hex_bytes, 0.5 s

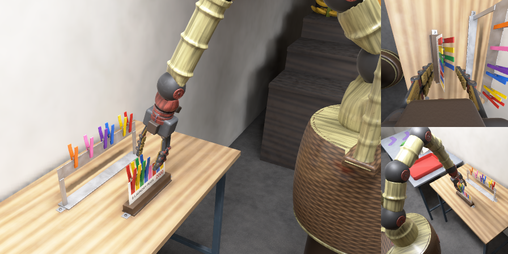R -117 654 1040, -26 95 16, -83 -31 46, 64. Camera 819, 1 46 89, 100 -3 0

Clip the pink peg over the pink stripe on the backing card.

82A97B5F980080080084C
